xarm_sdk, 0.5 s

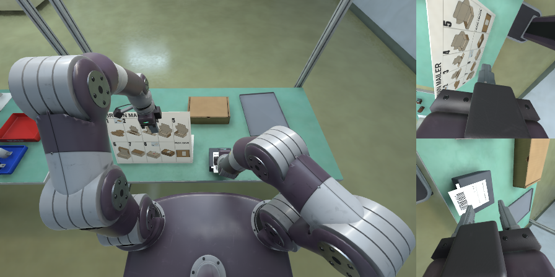R 357 -68 160, 58 1 -81, 81 1 58, 55. L 401 217 322, -1 1 -100, -99 -16 1, 0. Base. Head 0 58. Camera 7 1 884, 53 0 -85, 0 -100 0
right.set_servo_cartesian([356.9, -68.2, 160.0, 144.6, 0.0, 90.8])
right.set_gripper_position(500)
left.set_servo_cartesian([401.0, 217.1, 321.6, 179.3, 0.6, -81.0])
left.set_gripper_position(0)
base.move(0.0, 0.0, 0.0)
head.move(0.1, 58.1)

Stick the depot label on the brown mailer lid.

right.set_servo_cartesian([356.5, -68.1, 160.1, 144.7, 0.0, 90.8])
left.set_servo_cartesian([400.4, 217.2, 321.7, 179.2, 0.6, -81.0])
base.move(-61.2, 0.0, 0.0)
head.move(0.0, 58.0)
